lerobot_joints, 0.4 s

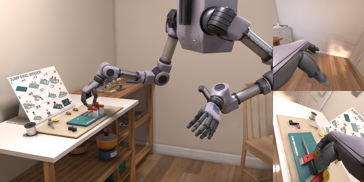R joints 6 16 98 13 -68 5, 519 -362 95, -1 0 -100, 100 -4 -1, 16, tips 14 30 124, 22 62 125, 5 60 125, -12 41 57, -27 39 52. L joints -58 14 126 -68 -41 147, 243 363 164, 72 -6 -69, -24 -95 -17, 96, tips 15 12 123, 26 -105 124, 5 -106 125, -16 -106 122, -40 -102 103. Torso joints 622. Base. Camera 823 1462 619, -30 -92 -24, -95 31 -2
{"right_j1.pos": 6.4, "right_j2.pos": 15.5, "right_j3.pos": 98.4, "right_j4.pos": 13.2, "right_j5.pos": -68.0, "right_j6.pos": 4.8, "right_grip.pos": 17, "right_thumb_x.pos": 13.8, "right_thumb_y.pos": 29.8, "right_thumb_z.pos": 123.9, "right_index_x.pos": 21.8, "right_index_y.pos": 62.1, "right_index_z.pos": 125.3, "right_middle_x.pos": 5.0, "right_middle_y.pos": 60.0, "right_middle_z.pos": 124.6, "right_ring_x.pos": -11.6, "right_ring_y.pos": 41.5, "right_ring_z.pos": 56.7, "right_little_x.pos": -27.5, "right_little_y.pos": 38.9, "right_little_z.pos": 52.0, "left_j1.pos": -58.2, "left_j2.pos": 13.7, "left_j3.pos": 125.7, "left_j4.pos": -68.1, "left_j5.pos": -40.7, "left_j6.pos": 147.3, "left_grip.pos": 100, "left_thumb_x.pos": 15.0, "left_thumb_y.pos": 12.0, "left_thumb_z.pos": 123.1, "left_index_x.pos": 25.9, "left_index_y.pos": -105.4, "left_index_z.pos": 124.4, "left_middle_x.pos": 5.0, "left_middle_y.pos": -106.2, "left_middle_z.pos": 125.3, "left_ring_x.pos": -16.1, "left_ring_y.pos": -106.4, "left_ring_z.pos": 121.7, "left_little_x.pos": -39.7, "left_little_y.pos": -102.0, "left_little_z.pos": 103.2, "t1.pos": 622.3, "forward.pos": 0.0, "left.pos": 0.0, "turn_left.pos": 0.0}

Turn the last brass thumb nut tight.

{"right_j1.pos": 13.0, "right_j2.pos": 0.7, "right_j3.pos": 86.6, "right_j4.pos": -30.2, "right_j5.pos": -78.8, "right_j6.pos": 57.2, "right_grip.pos": 2, "right_thumb_x.pos": 18.2, "right_thumb_y.pos": 53.8, "right_thumb_z.pos": 115.1, "right_index_x.pos": 20.8, "right_index_y.pos": 48.6, "right_index_z.pos": 120.5, "right_middle_x.pos": 5.0, "right_middle_y.pos": 49.4, "right_middle_z.pos": 119.8, "right_ring_x.pos": -11.6, "right_ring_y.pos": 42.5, "right_ring_z.pos": 55.7, "right_little_x.pos": -27.5, "right_little_y.pos": 39.9, "right_little_z.pos": 51.0, "left_j1.pos": -58.1, "left_j2.pos": 13.8, "left_j3.pos": 125.7, "left_j4.pos": -67.9, "left_j5.pos": -40.7, "left_j6.pos": 147.2, "left_grip.pos": 100, "left_thumb_x.pos": 15.0, "left_thumb_y.pos": 11.9, "left_thumb_z.pos": 123.1, "left_index_x.pos": 25.9, "left_index_y.pos": -105.4, "left_index_z.pos": 124.4, "left_middle_x.pos": 5.0, "left_middle_y.pos": -106.2, "left_middle_z.pos": 125.3, "left_ring_x.pos": -16.1, "left_ring_y.pos": -106.4, "left_ring_z.pos": 121.7, "left_little_x.pos": -39.7, "left_little_y.pos": -102.0, "left_little_z.pos": 103.2, "t1.pos": 622.3, "forward.pos": 0.0, "left.pos": 0.1, "turn_left.pos": 0.0}
